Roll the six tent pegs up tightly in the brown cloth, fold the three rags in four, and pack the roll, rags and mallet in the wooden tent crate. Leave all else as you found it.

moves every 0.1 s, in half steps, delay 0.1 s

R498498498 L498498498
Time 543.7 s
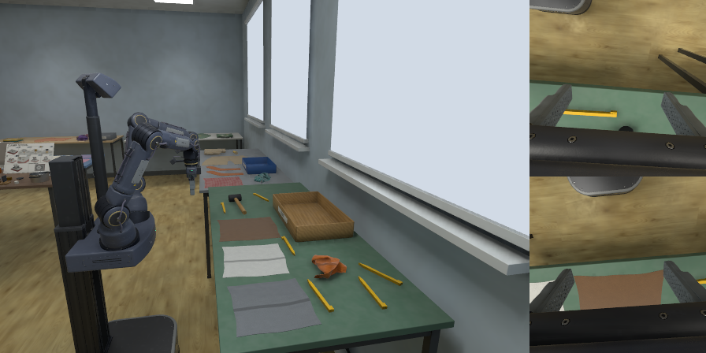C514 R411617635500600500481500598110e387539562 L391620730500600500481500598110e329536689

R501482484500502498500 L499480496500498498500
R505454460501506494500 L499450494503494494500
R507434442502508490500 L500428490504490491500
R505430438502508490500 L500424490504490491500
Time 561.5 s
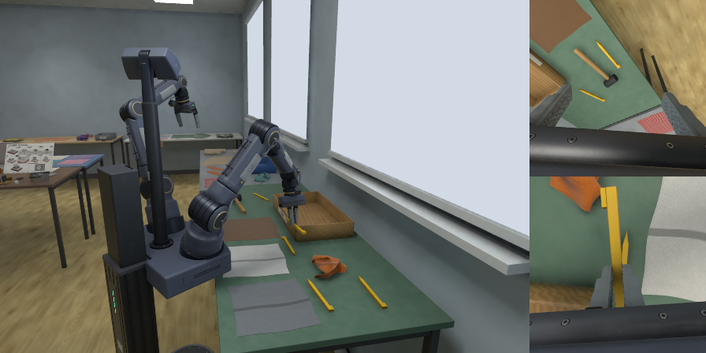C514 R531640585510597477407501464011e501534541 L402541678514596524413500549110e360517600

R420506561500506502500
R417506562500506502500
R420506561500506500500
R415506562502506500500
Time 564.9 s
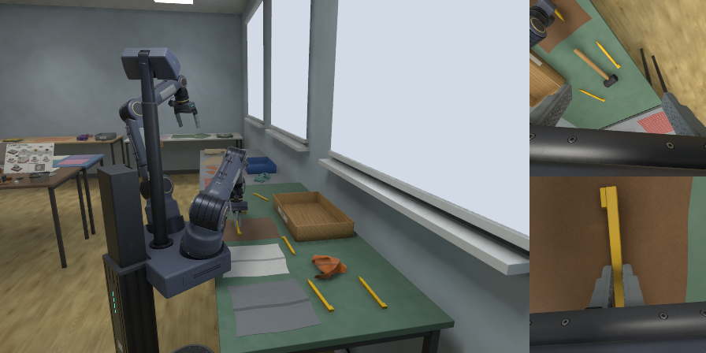C514 R465667640504597475402500482011e469566589 L401541678514596524413500549110e360517600

hold
R503498496
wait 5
R498500498
R498502498
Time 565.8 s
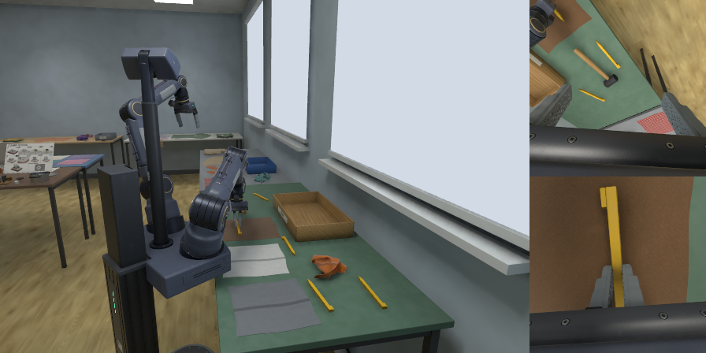C514 R466667640504597475402500482011e469566589 L401541678514596524413500549110e360517600

hold
R500502498
hold
R501502496
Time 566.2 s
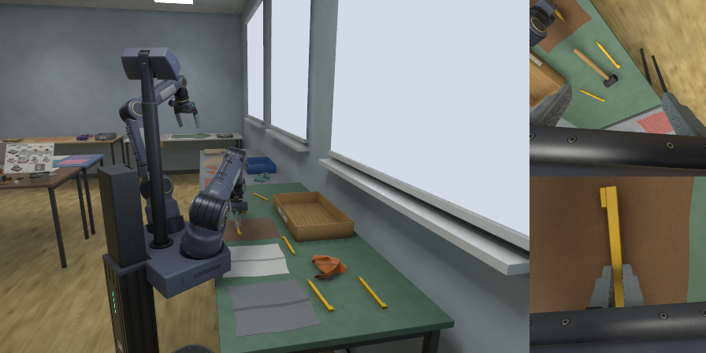C514 R465667640504597475402500482011e469567589 L401541678514596524413500549110e360517600

hold
R498502498
R498502498
R498502498
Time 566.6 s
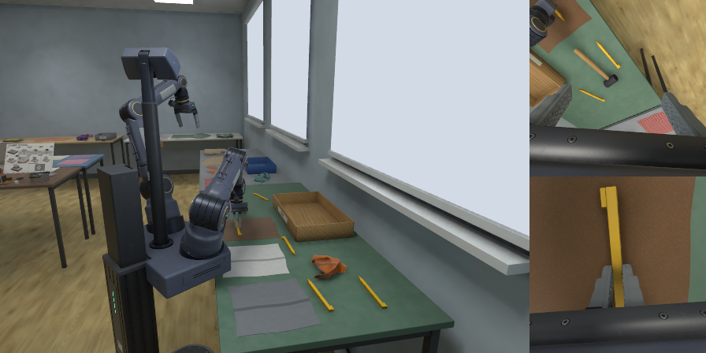C514 R465668640504597475402500482011e469567589 L401541678514596524413500549110e360517600

hold
R500502498
R500502498
R498502498
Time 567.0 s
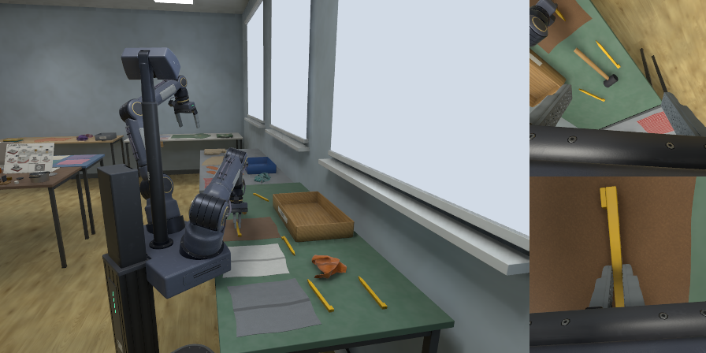C514 R465669640504597475402500482011e469568589 L401541678514596524413500549110e360517600

R498502498
hold
R500498498
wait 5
R501498496500500498511
hold
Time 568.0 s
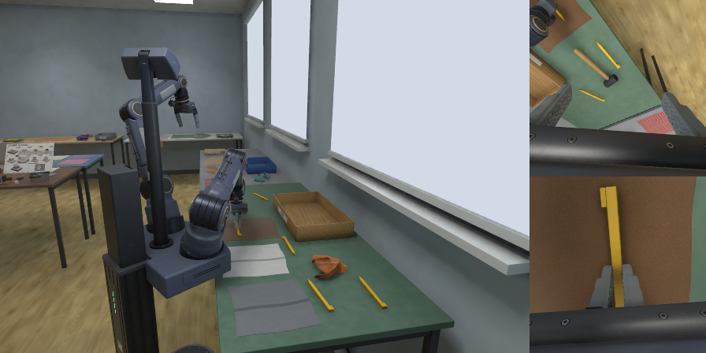C514 R465669640504597475402500482011e469568590 L401541678514596524413500549110e360517600

hold
hold
hold
hold
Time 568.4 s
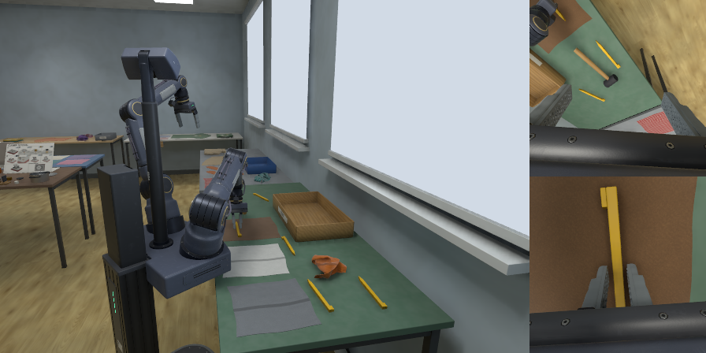C514 R465669640505597475402500482022e469568590 L401541678514596524413500549110e360517600

hold
hold
R508462489
R520426477500500500503
R538416460
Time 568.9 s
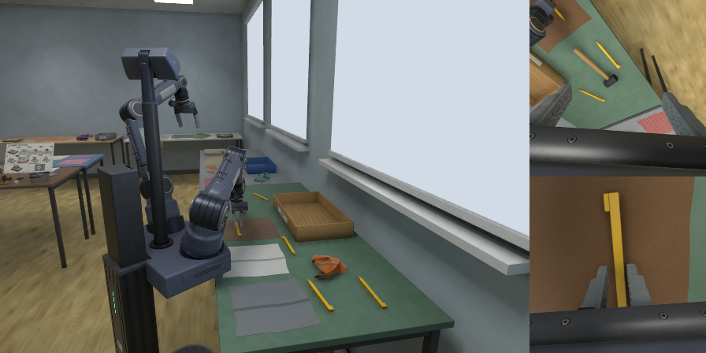C514 R466664639505597475402501482022e469566589 L401541678514596524413500549110e360517600

R555430443500500500504
R562440438
R565442435
R566462431502500502500
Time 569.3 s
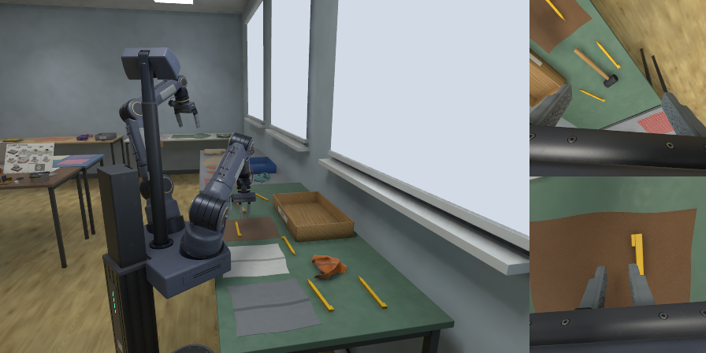C514 R478649628505597476402501482026e476550578 L402541678514596524413500549110e360517600

R569482423504500501500
R572494420506500501500
R569496421506500501500
R571494422506500501500
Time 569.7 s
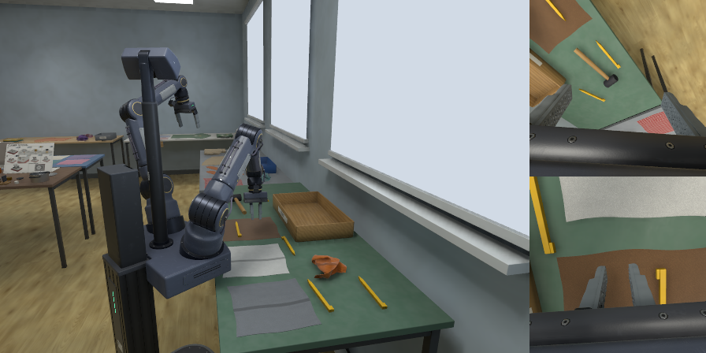C514 R493646612504598479402500482026e485540565 L402541678514596524413500549110e360517600

R571494422504500501503
R572494420504500501500
R571494422506500501500
R569494421506500501500
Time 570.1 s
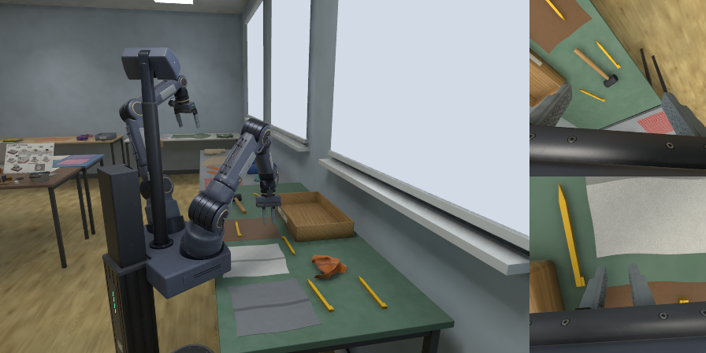C514 R508645595503598483402500482026e493534551 L402541678514596524413500549110e360517600

R572494420506500501500
R572494420506500501500
R569496421506500501500
R569496423504500501500
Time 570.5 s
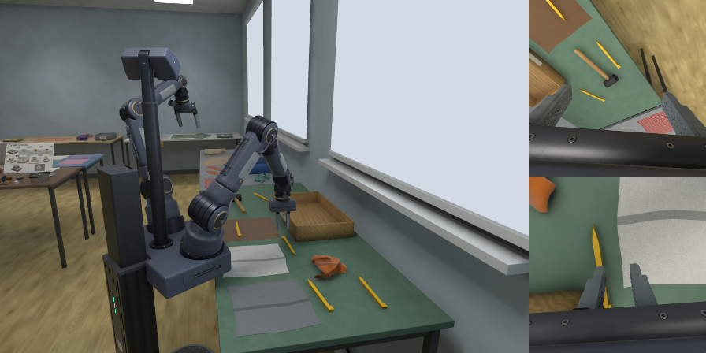C514 R523644579502599488402500482029e499531537 L402541678514596524413500549110e360517600

R571494422504500501500
R569494421506500501500
R567494423506500501500
R569494423506500499500
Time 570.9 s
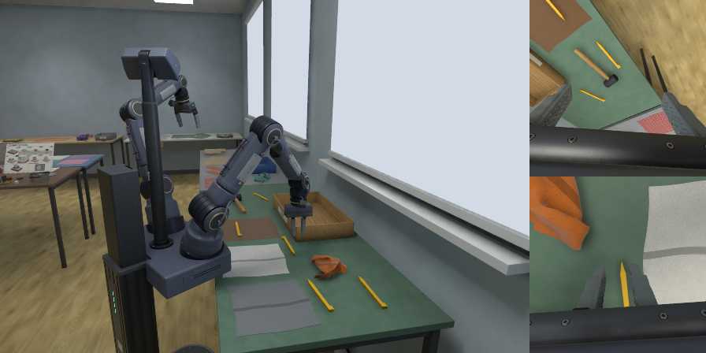C514 R538643562501600492402499482029e502530524 L402541678514596524413500549110e360517601

R571494422506500499503
R571494422506500501500
R569494423504500501500
R569494423504500501500
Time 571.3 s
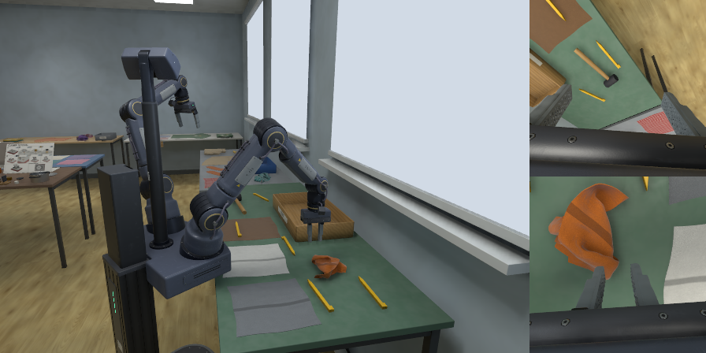C514 R553642546500600496402499482032e505531514 L402541678514596524413500549110e360517601

R569494421506500501500
R572498420
R571502422504500499500
R569510425
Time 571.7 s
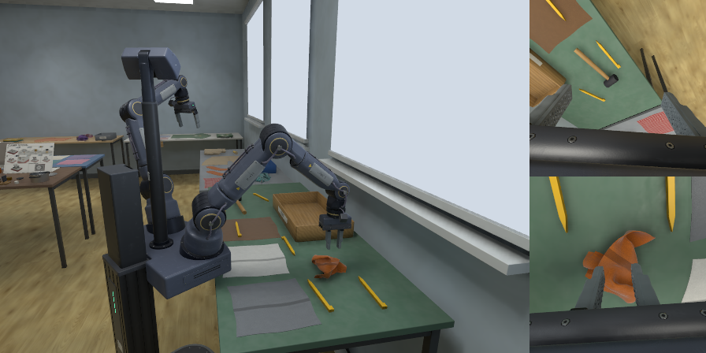C514 R569641529499600499402499482032e510535507 L402541677514596524413500549110e360517601

R569516423
R571520424
R571520424500500500500
R569520425
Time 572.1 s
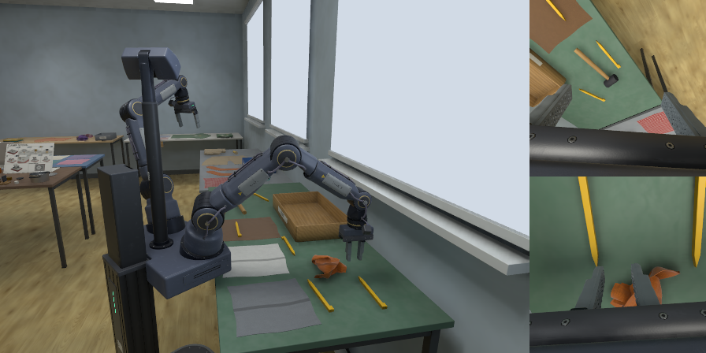C514 R584645513499600501402500482032e517544502 L402541677514596524413500549110e360517601

R564518430
R539510456
hold
hold
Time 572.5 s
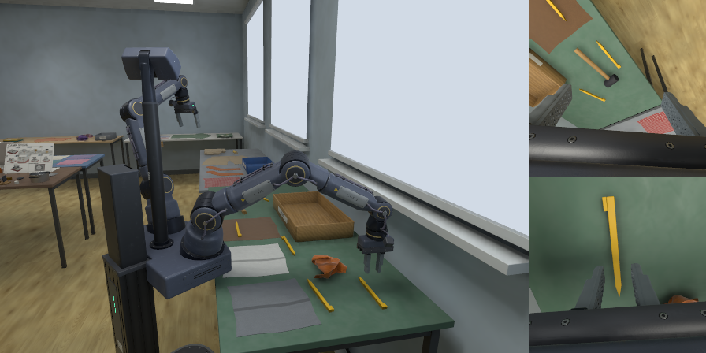C514 R595649501499600501402499481032e525555498 L402541677514596524413500549110e360517601

hold
R498498500
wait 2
R498498502
hold
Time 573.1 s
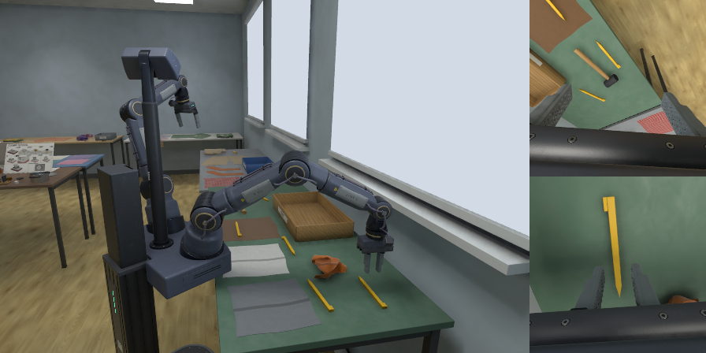C514 R595648501500600501402500481032e525555498 L402541677514596524413500549110e360517601

hold
hold
R500520502500500500497
R499540504
R501550504
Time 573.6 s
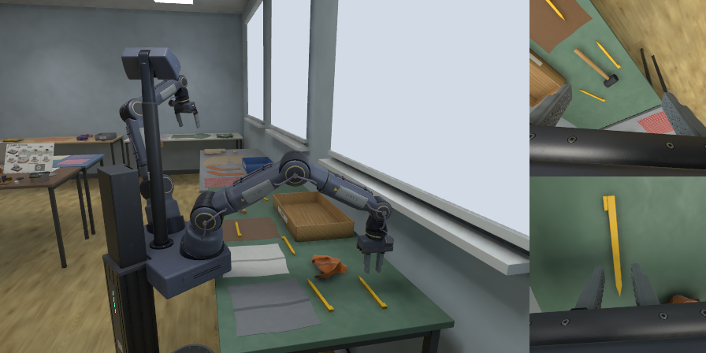C514 R595650502500600501402500481032e525556498 L402541677514596524413500549110e360517601

R502548502498500498496
R502548502
R499548504
R500550502
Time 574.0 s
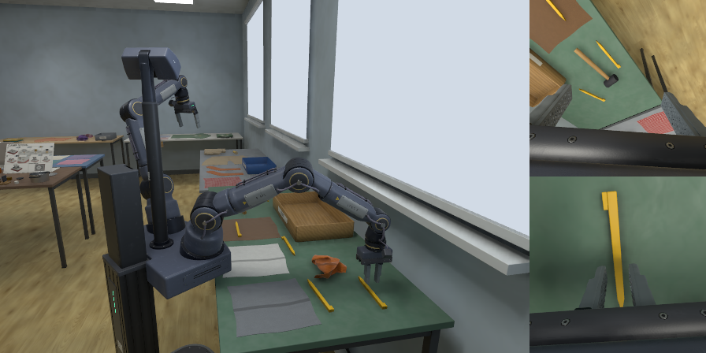C514 R596661503500600500402500481026e528562499 L402541677514596524413500549110e360517601

R498544500
R498528500
hold
hold
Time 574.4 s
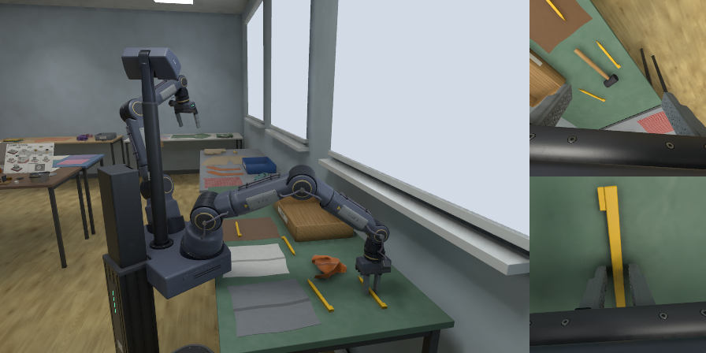C514 R596670503500600500402500481026e531567499 L402541677514596524413500549110e360517600

hold
hold
R498498500500500500474
hold
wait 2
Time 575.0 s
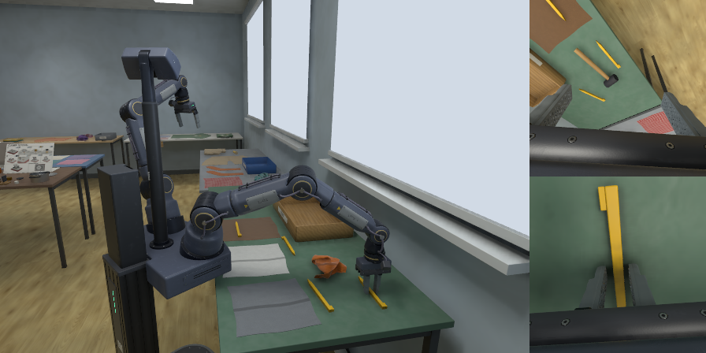C514 R596670503500600500402500481024e531568499 L402541677514596524413500549110e360517600

hold
hold
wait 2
R494454499
R485414503
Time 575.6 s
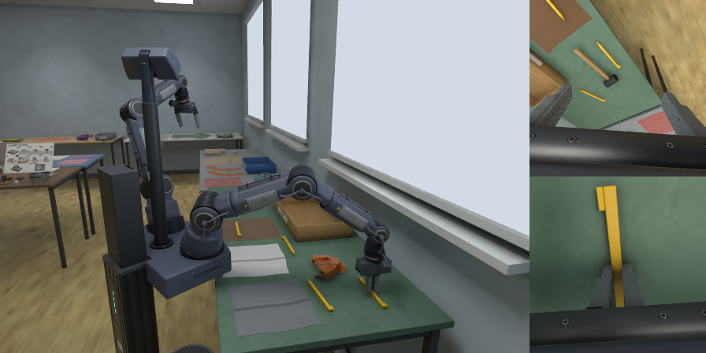C514 R596670503500600500402500481011e531568499 L402541677514596524413500549110e360517600

R469412527
R450440552
R441452568
R438454572
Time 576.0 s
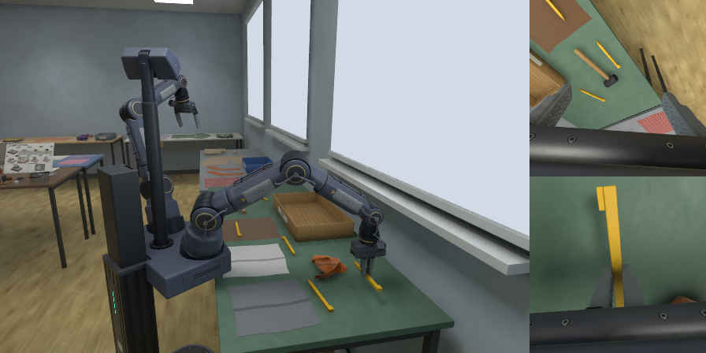C514 R590655508501600500402501481011e524554501 L402541677513596524413500549110e360517600

R436458572
R433464575
R431480575
R429494576
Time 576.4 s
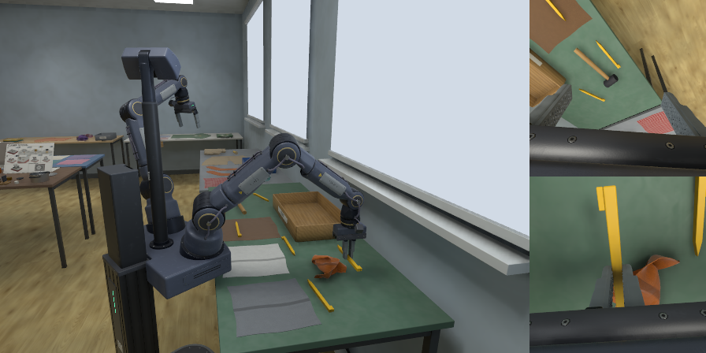C514 R577646524501600500402501482011e516541506 L402541677513596524413500549110e360517601

R427502578
R427502578
R427502574
R425502576
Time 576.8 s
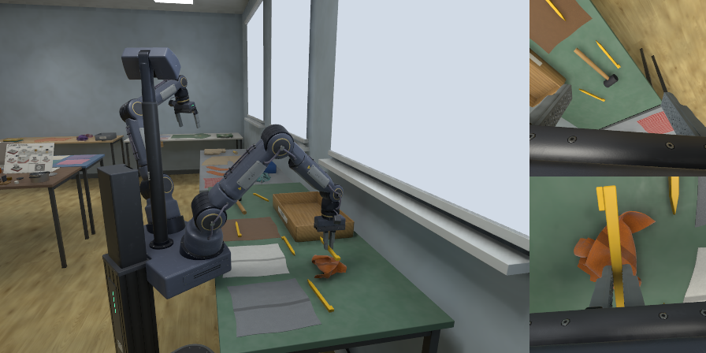C514 R562646541500600500402500481011e511536512 L402541678513596524413500549110e360517601

R425504576
R427502574
R427502578
R427502576
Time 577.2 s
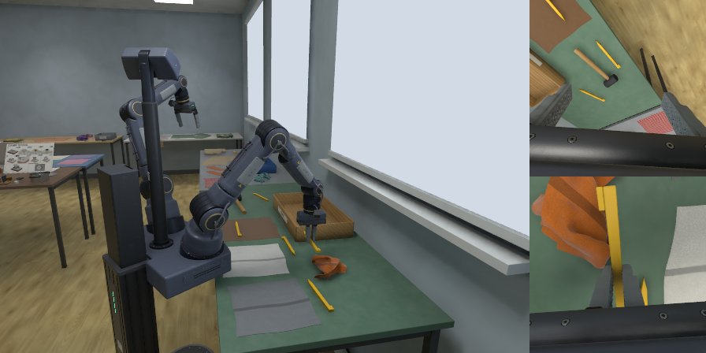C514 R546647557500600500402500481011e507532519 L402541678513596524413500549110e360517601

R427504576
R427504574
R427504576
R427502576
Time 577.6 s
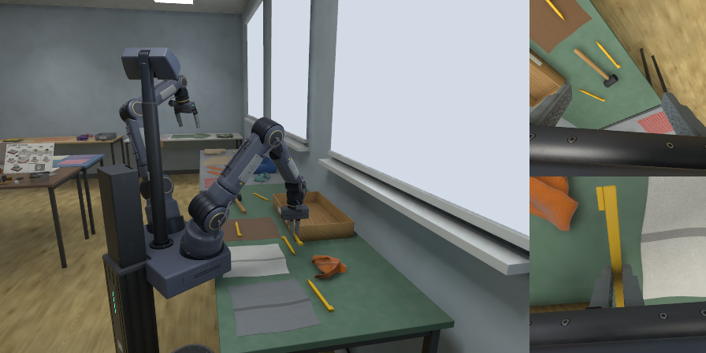C514 R531648574500600499402500481011e503531529 L402541678513596524413500549110e360517600

R427502576
R427502576
R427502574
R427502574
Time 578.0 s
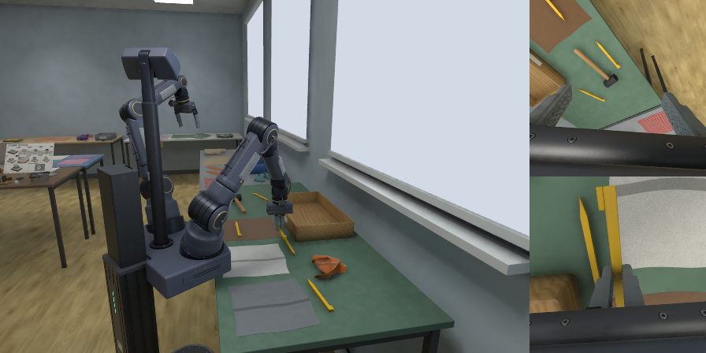C514 R516649591500600499402500481011e499532541 L402541678514596524413500549110e360517600

R427504574
R427504576e463514560
R427502576502500500500e460516562
R427502574
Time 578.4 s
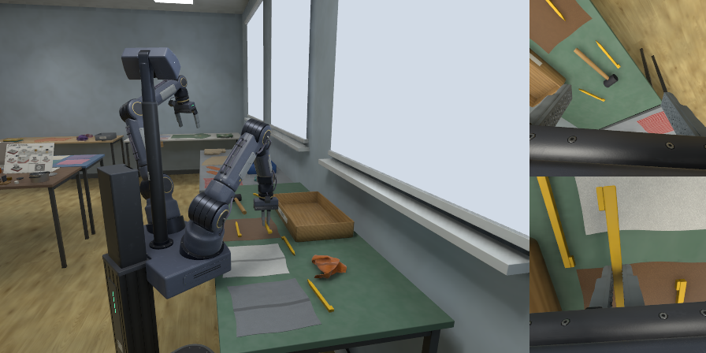C514 R500650607500600499402500481011e492535553 L402541678514596524413500549110e360517600

R427502576
R431506575
R436520574
R440534570
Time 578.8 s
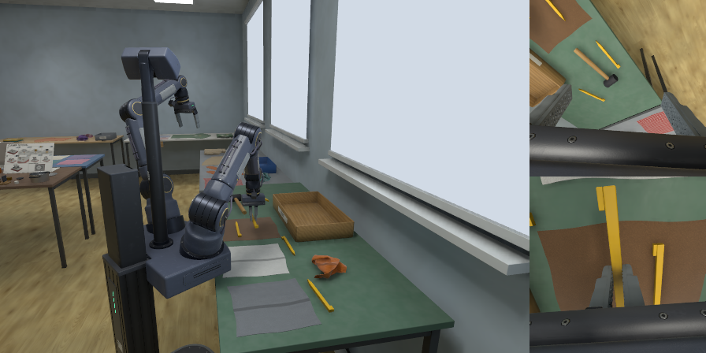C514 R485651624500600500402500482011e483539566 L401541678514596524413500549110e360517600

R444544571
R449544568
R466528541
R488508512
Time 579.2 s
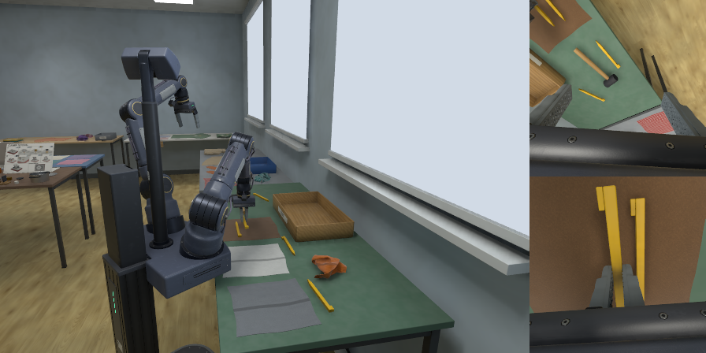C514 R473659639500600499402500482011e476551579 L401541678514596524413500549110e360517600

hold
hold
hold
hold
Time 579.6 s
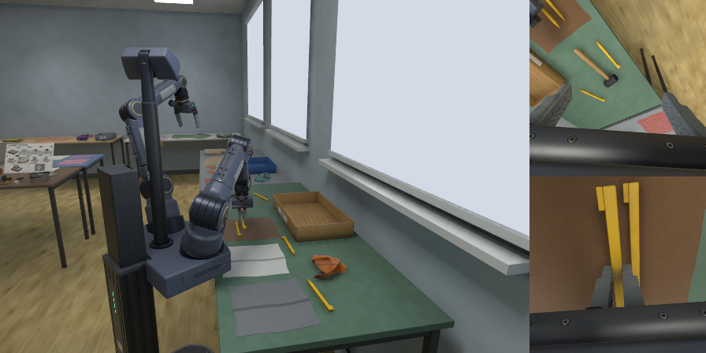C514 R471661641500600500402500482011e475552580 L402541678514596524413500549110e360517600

hold
R503498496
hold
hold
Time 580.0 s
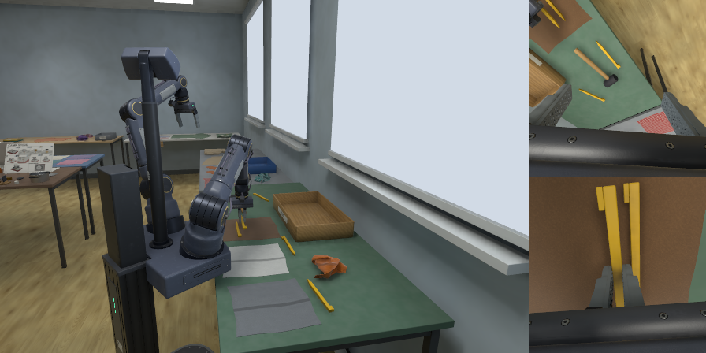C514 R472661641500600500402500482011e475552580 L401541678514596524413500549110e360517600

hold
R499510496
R499522496
R501530496
R502528498
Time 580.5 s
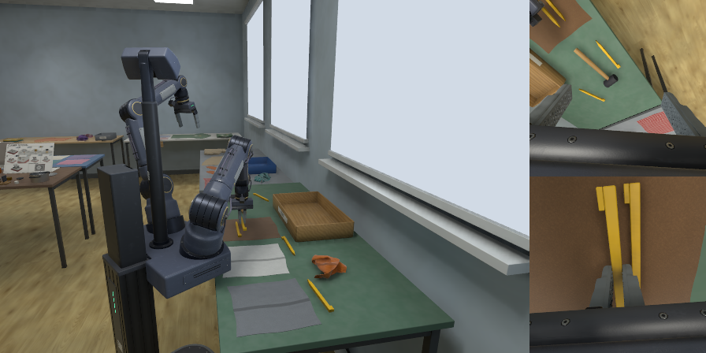C514 R471663641500600500402500482011e475554581 L401541678514596524413500549110e360517600

R502528498
R500524498
R500514498
hold
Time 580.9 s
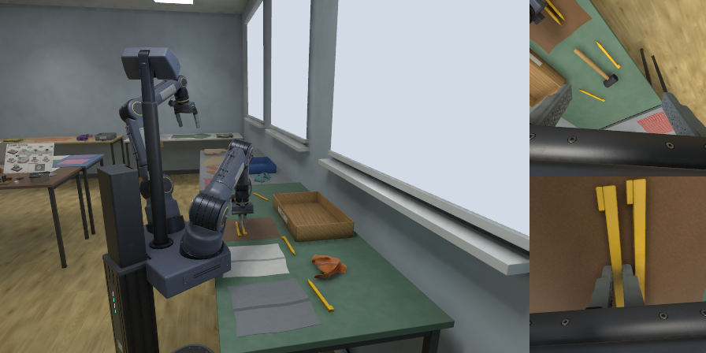C514 R472669641500600500402500482011e475557583 L402541678514596524413500549110e360517600

hold
hold
R498498498500500502510
R498498498500500502505
hold
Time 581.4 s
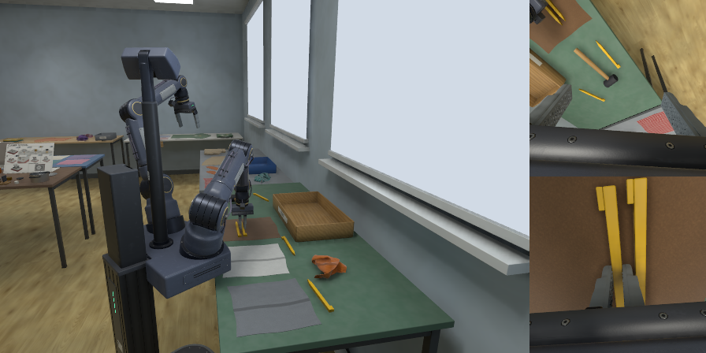C514 R472670641500600500402500482011e475558583 L401541678514596524413500549110e360517600

hold
hold
hold
hold
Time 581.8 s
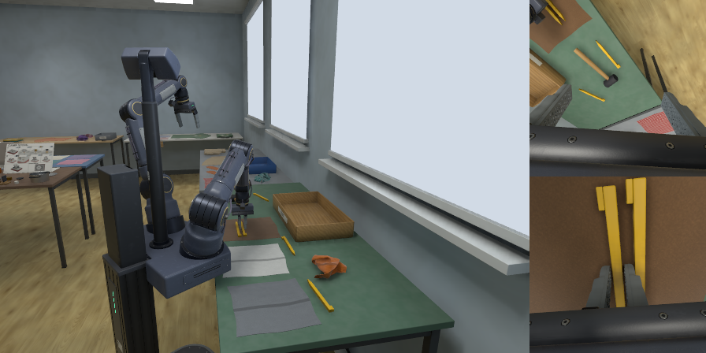C514 R472670641499600500402499482016e476558583 L401541678514596524413500549110e360517600

hold
R506464491
R515430482500500498504
R531426465
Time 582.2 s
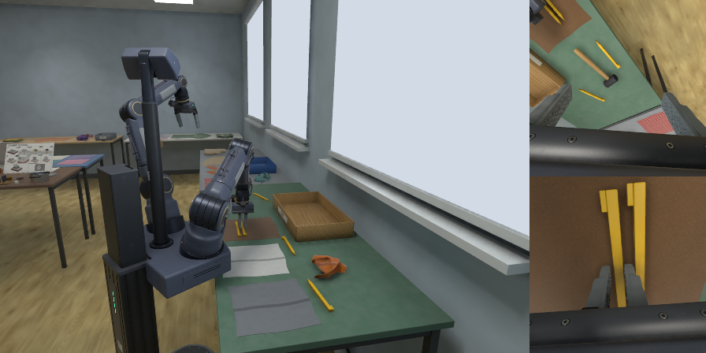C514 R473665640500600500402500482016e476556582 L402541678514596524413500549110e360517600

R546438449500500500506
R558446441
R558452439500502500508
R563466436
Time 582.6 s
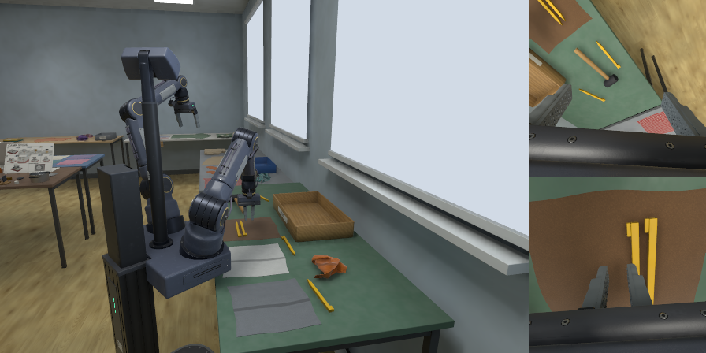C514 R482652630500600500402500482024e481544572 L402541678514596524413500549110e360517600

R567482435500500500500
R569490435
R571492436500500500503
R571490434
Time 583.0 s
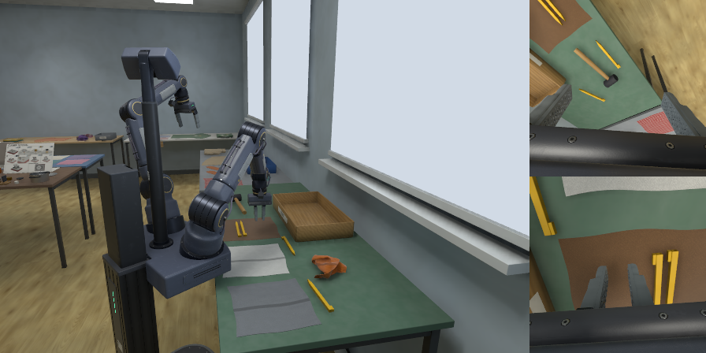C514 R497648617500600500402500482027e489538560 L402541678514596524413500549110e360517600

R571490434
R571490434
R573492434498500500503
R569492433
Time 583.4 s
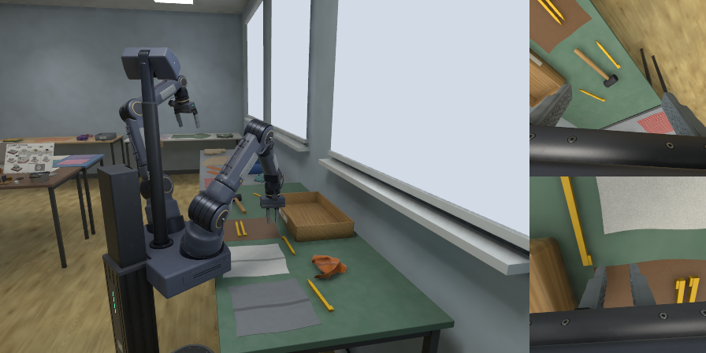C514 R512647603500600501402500482030e496534549 L402541678514596524413500549110e360517600

R571490434500500498500
R569490435
R564492439
R540494461
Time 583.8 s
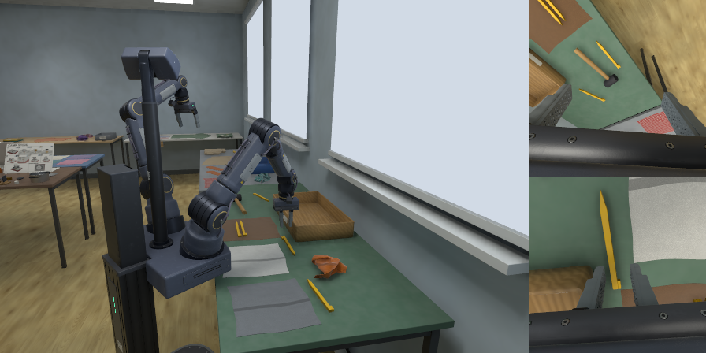C514 R527645590501600501402501482030e501533539 L402541678514596524413500549110e360517600

R515496484500500500503
hold
hold
hold
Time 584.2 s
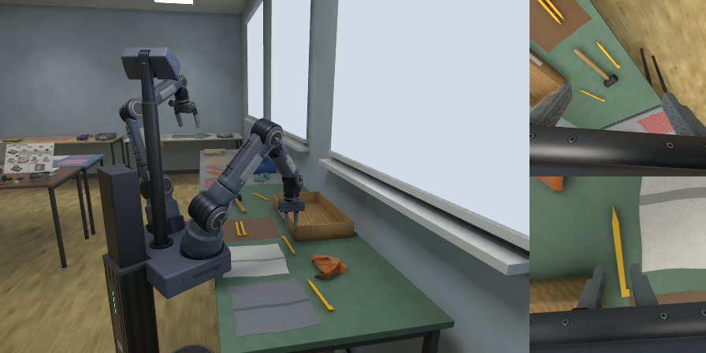C514 R530645587500600501402500482033e503533535 L402541678514596524413500549110e360517600

hold
hold
hold
R498500500
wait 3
R498522502500500500497
R497546504500498500495
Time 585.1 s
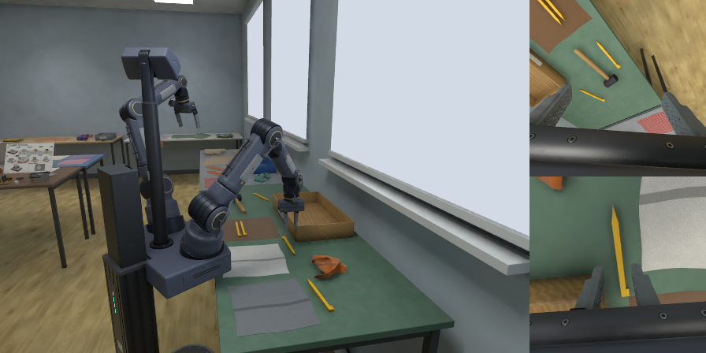C514 R530645587500600500402501482033e503533535 L402541678514596524413500549110e360517600

R499558504500496500500
R499556504500496500500
R497556504
R499554504500498500500
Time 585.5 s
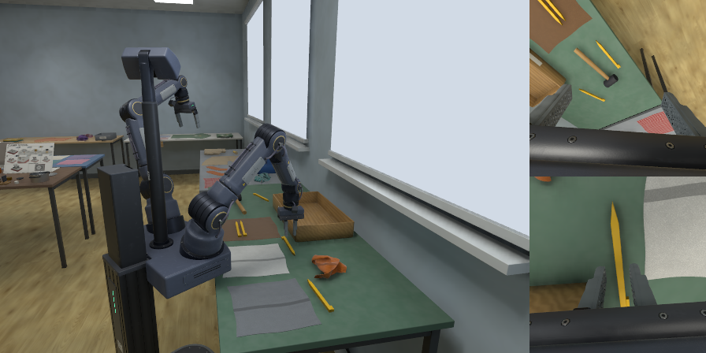C514 R530656588500600500402500480028e507539541 L402541678514596524413500549110e360517600

R500556500
R500552498
R498532498500500500497
R498512498500500500497
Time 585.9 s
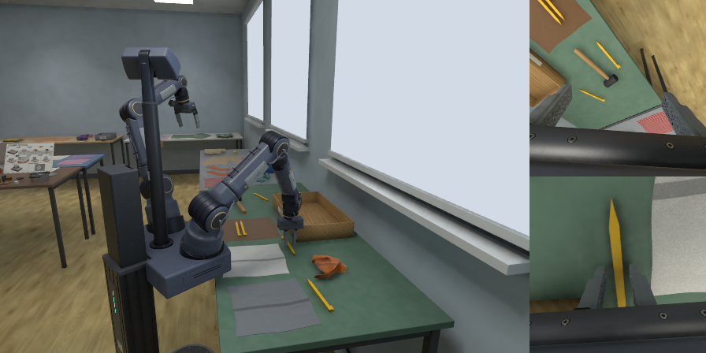C514 R530668589500600500402500479028e510546547 L402541678514596524413500549110e360517600

hold
R498498498500500500497
hold
R500498500
